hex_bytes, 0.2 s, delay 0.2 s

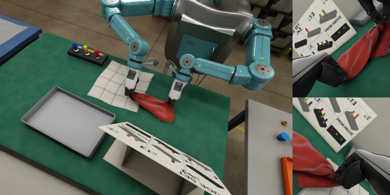R -13 626 426, 0 100 0, -37 0 -93, 1, tips 15 31 124, 21 45 124, 5 49 124. L 186 656 404, 0 100 0, 29 0 96, 0, tips 16 -37 125, 21 -50 126, 4 -51 125. Base. Camera 686, 8 84 54, 100 -9 0

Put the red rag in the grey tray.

800800800800800800FFF8008008008008008008008008007FE800787800800800FFF800800800800800800800800800800800800
